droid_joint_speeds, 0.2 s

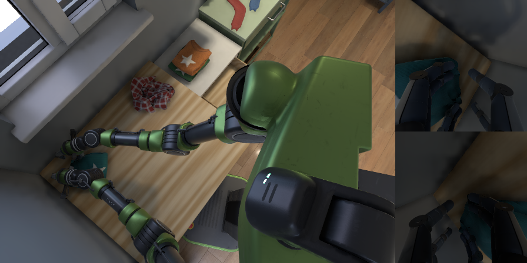R joints -6 24 56 65 -22 110, 758 -84 814, 46 25 -85, -76 -38 -53, 27, tips 0 -22 146, 12 21 146, -12 21 147. L joints -25 27 53 -65 -32 -114, 735 18 814, 47 12 -87, 88 -1 47, 26, tips 0 22 145, 12 -21 146, -12 -21 147. Torso joints 646. Base. Camera 180 4 1918, 3 -28 -96, -98 -20 3

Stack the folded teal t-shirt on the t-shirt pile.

[-0.01, -0.09, 0.34, -0.68, -0.14, 0.72, 0.65, 0.000, -0.063, 0.002, 0.000, 0.061, -0.003, 0.000, 0.062, 0.001, -0.01, -0.05, 0.26, 0.37, -0.13, -0.43, 0.65, 0.000, 0.063, -0.001, 0.000, -0.061, 0.002, 0.000, -0.061, -0.001, 0.000, 0.000, 0.000, 0.00]
